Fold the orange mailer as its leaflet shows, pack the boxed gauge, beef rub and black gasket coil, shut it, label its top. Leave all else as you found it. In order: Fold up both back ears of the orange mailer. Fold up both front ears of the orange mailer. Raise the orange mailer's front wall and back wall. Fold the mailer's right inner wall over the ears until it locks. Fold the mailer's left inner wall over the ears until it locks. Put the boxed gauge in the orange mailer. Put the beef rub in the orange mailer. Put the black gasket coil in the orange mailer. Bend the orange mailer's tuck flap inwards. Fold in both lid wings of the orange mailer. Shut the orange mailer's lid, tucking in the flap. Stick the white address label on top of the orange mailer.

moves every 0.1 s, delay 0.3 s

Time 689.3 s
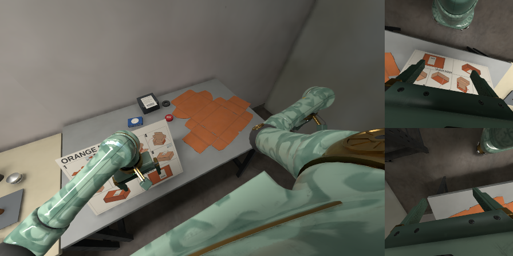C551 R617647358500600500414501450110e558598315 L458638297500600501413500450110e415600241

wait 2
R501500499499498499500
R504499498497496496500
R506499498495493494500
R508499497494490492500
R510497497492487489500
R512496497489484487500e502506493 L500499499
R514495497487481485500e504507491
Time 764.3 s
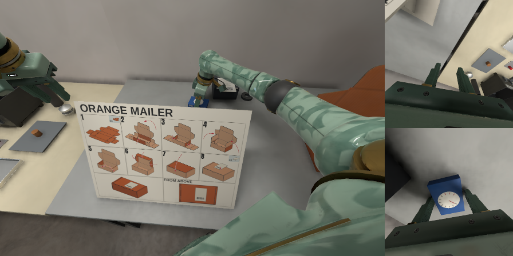C551 R510628389483599505471500404074e564570330 L406573331496597525401500483040e394539249

hold
R500500499500500500497
R500500500
R500499500500500500497
hold
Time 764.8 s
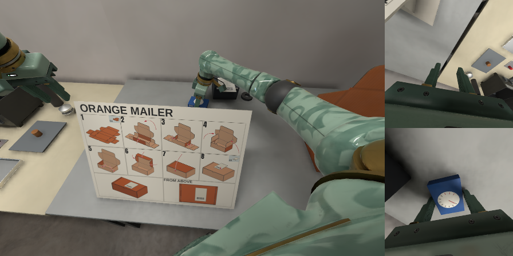C551 R510628389483598505471500404068e564570330 L406573331496597525401500483040e394539249

R501499499500500500497
hold
hold
R500499500500500500496
R500499500500500500509
hold
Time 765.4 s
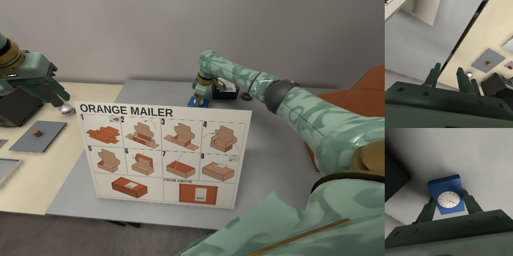C551 R510628389483599505471500404061e564570330 L406573331496597525401500483040e394539249

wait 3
R506478495
R513460489
R525461479500499500500
R534476470
R541487465499498500500
R542491463
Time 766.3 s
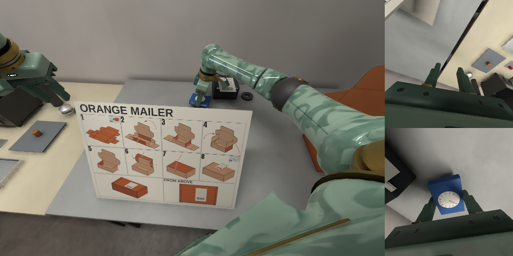C551 R512620387484598506471501404062e570567330 L406573331496597525401500483040e394539249

R542492462499498500500
R542493461
R543493461499498500500
R542493462
R542493462499498500500
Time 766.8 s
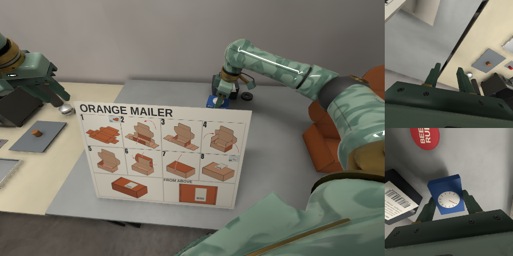C551 R532612370483598506474501404062e597562322 L406573331496597525401500483040e394539249

R542493462
R543493462499498500500
R544492463499498500500e525453456
R544492465499498500500
R545492466
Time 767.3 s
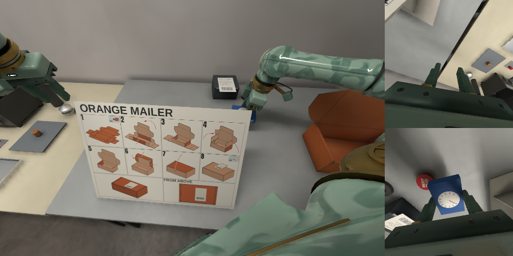C551 R554609350483598505476501403062e620545304 L406573331496597525401500483040e394539249

R547491468499499500500
R547491470500498500500e507472450
R548492473500498500500
R550493475
R552494480499499500500
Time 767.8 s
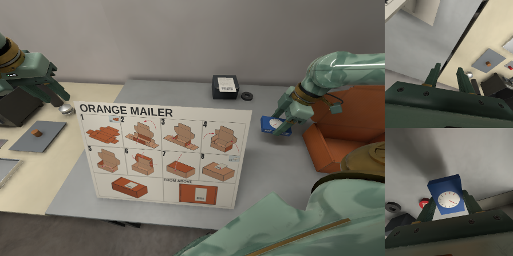C551 R577605333483598504479500402062e629522280 L406573331496597525401500483040e394539249

R553496484499498499500
R555498490500498499500e501504475
R556499493500498499500
R556499495
R555499495500499499500
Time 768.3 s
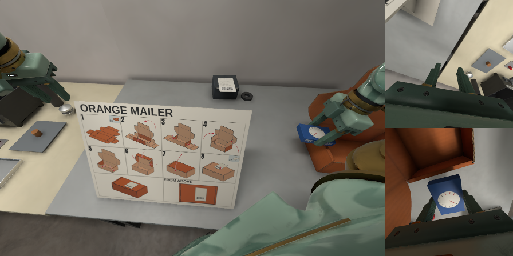C551 R604602321482598503482500402062e630514258 L406573331496597525401500483040e394539249

R555499495500498499500
R556500495
R556500496500498500500
R554502496
R543515497500499499500
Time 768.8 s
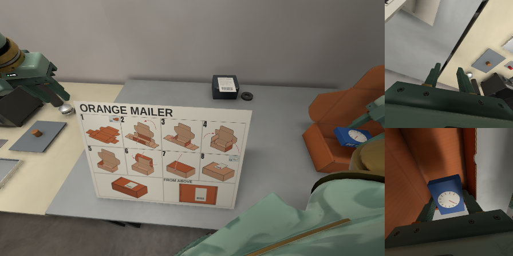C551 R633601318482598503485500401062e631519252 L406573331496597525401500483040e394539249

R530531498
R516545500
R506550500
R501542501
R499528501
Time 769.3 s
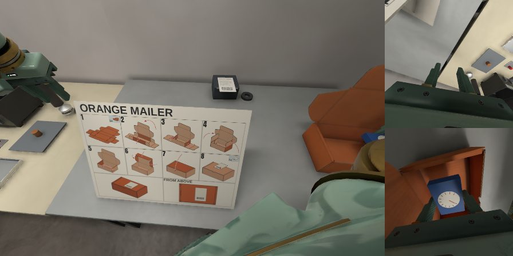C551 R658608316482598502487500401062e634528257 L406573331496597525401500483040e394539249

R499513500e501510502
R500504500
hold
hold
hold
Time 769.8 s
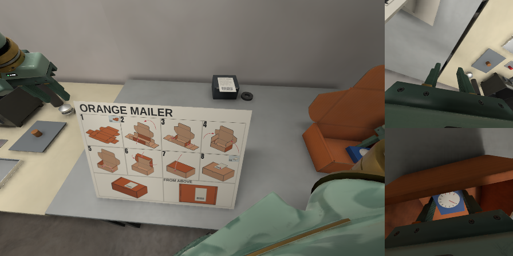C551 R659627316482598502487500401062e635538262 L406573331496597525401500483040e394539249

hold
R500499499500499500512
hold
hold
hold
hold
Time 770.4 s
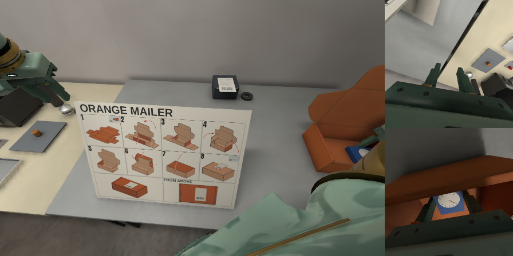C551 R659627316483598502488500401074e635538262 L406573331496597525401500483040e394539249

hold
R500488500
R499467500
R498452499
R496447499
R484457500500504500509
R466475501499510499500
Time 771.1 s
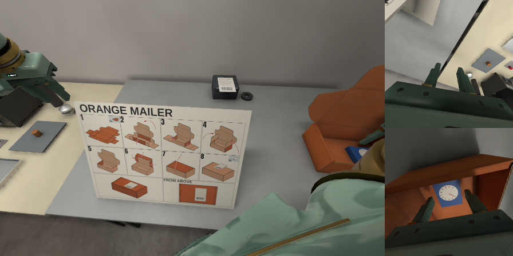C551 R659618316483599502488500401074e635535260 L406573331496597525401500483040e394539249

R453489501498514499500
R447497501498515499500
R446500501499515500500
R446500500499515500500
R446500500499515499500
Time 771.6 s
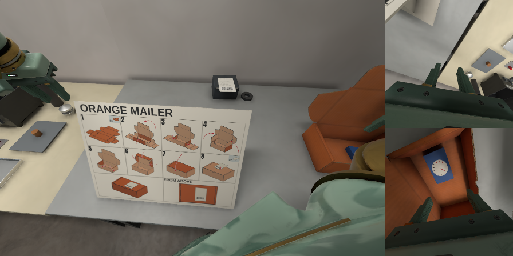C551 R644603317486599503473499404083e632521253 L406573331496597525401500483040e394539249

R445500500498515499500
R446500502498515499500
R447501504498515499500e494487522
R448503509499515499500
R450505516499515499500
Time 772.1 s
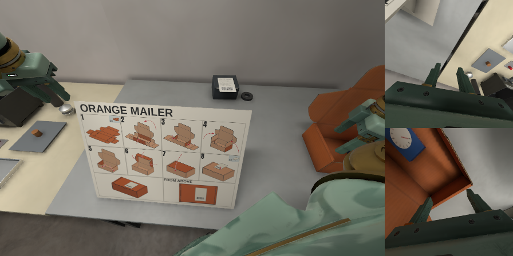C551 R616603317490599504448498414083e628509254 L406573331496597525401500483040e394539249

R453508523498515500500
R457511530498516500500
R461511534499516499500
R463511535499515499500e498536546
R465511537499515499500
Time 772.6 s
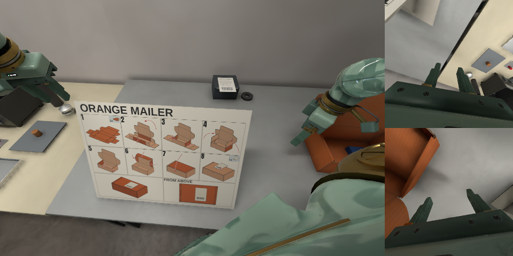C551 R590605325493600503427497432083e625506273 L406573331496597525401500483040e394539249

R468511541499515498500
R473510544499515498500
R478509547499515498500
R482509549499516499500
R482509550500515498500
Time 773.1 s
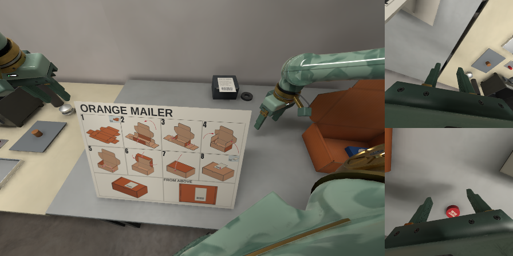C551 R571612345497600501411498454083e623527297 L406574331496597525401500483040e394539249

R484506539500511498500
R491502519
hold
hold
hold
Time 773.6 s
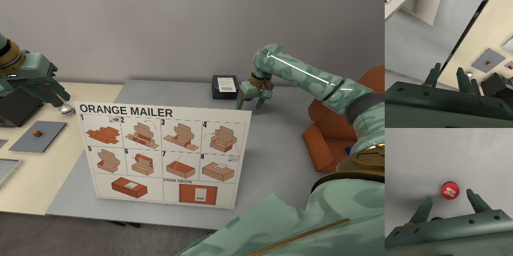C551 R562616367499600499403499477083e608566311 L406574331496597525401500483040e394539249

R499513500500500500497
R499527500500500500496
R499530499500500500497
R499524499
R500514499501500500497
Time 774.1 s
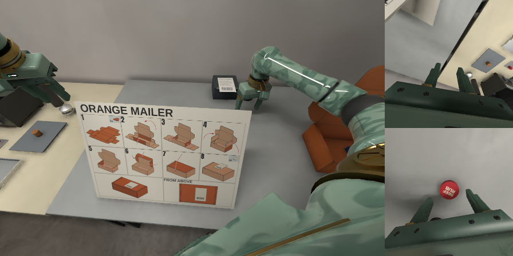C551 R561620368500600500403500477079e607568312 L406574331496597525401500483040e394539249

hold
hold
R500499500500500500497
hold
R500499500500500500497
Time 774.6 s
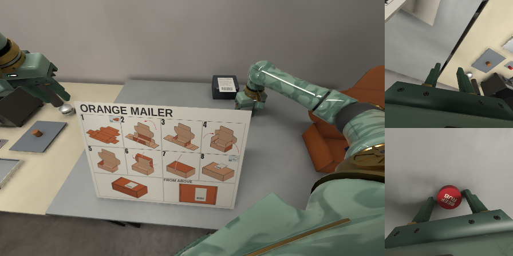C551 R561629368500600500403500477074e605572311 L406574331496597525401500483040e394539249

hold
R500499499500500500497
hold
R500500499500500500497
hold
